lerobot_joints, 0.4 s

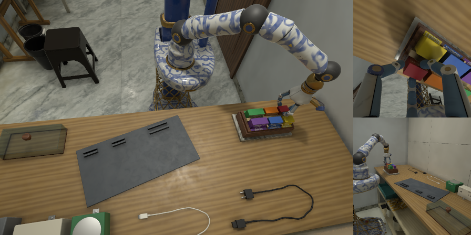R joints -45 51 11 61 -10 70 145, 435 454 891, -1 -3 -100, 2 -100 3, 40, tips 0 -26 147, 24 14 145, -25 15 146. Torso joints 483. Base. Camera 836 -171 1610, -49 12 -87, 13 99 6
{"j1.pos": -45.0, "j2.pos": 50.9, "j3.pos": 11.3, "j4.pos": 61.5, "j5.pos": -10.0, "j6.pos": 70.3, "j7.pos": 144.7, "grip.pos": 28, "thumb_x.pos": 0.0, "thumb_y.pos": -26.5, "thumb_z.pos": 146.6, "index_x.pos": 23.6, "index_y.pos": 14.3, "index_z.pos": 145.1, "middle_x.pos": -25.2, "middle_y.pos": 14.9, "middle_z.pos": 146.1, "t1.pos": 482.6, "forward.pos": 0.0, "left.pos": 0.0, "turn_left.pos": 0.0}

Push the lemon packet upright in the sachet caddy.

{"j1.pos": -44.9, "j2.pos": 50.3, "j3.pos": 11.4, "j4.pos": 61.2, "j5.pos": -9.8, "j6.pos": 71.1, "j7.pos": 144.5, "grip.pos": 32, "thumb_x.pos": 0.0, "thumb_y.pos": -27.6, "thumb_z.pos": 146.5, "index_x.pos": 30.4, "index_y.pos": 18.1, "index_z.pos": 145.8, "middle_x.pos": -24.5, "middle_y.pos": 15.1, "middle_z.pos": 145.9, "t1.pos": 482.6, "forward.pos": 0.0, "left.pos": -0.2, "turn_left.pos": 0.0}
